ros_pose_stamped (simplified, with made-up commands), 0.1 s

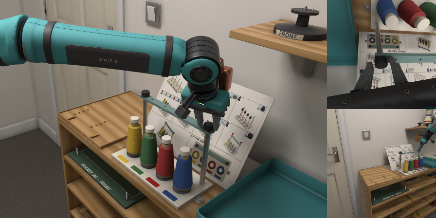R 502 -566 221, 43 1 -90, -3 100 -1, 36. Camera -222 -841 648, 77 44 -46, 52 -86 4
pose: {position: {x: 0.5020, y: -0.5664, z: 0.2212}, orientation: {x: -0.014, y: 0.975, z: 0.000, w: 0.221}}
gripper: {position: 0.0359}

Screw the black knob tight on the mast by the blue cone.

pose: {position: {x: 0.5025, y: -0.5686, z: 0.2203}, orientation: {x: -0.182, y: 0.958, z: 0.044, w: 0.217}}
